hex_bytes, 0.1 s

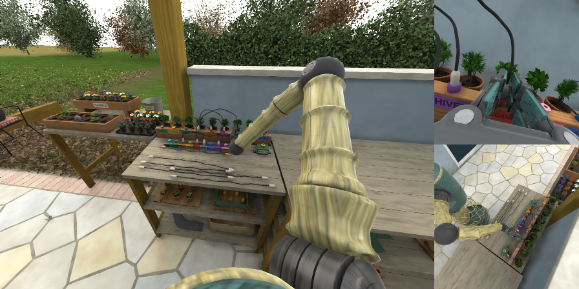R 140 488 889, 14 0 99, 99 0 -14, 13. Base. Head -36 35. Camera 614, 0 57 82, 100 0 0

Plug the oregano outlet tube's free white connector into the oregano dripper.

800800800800800800CAE800800800800800
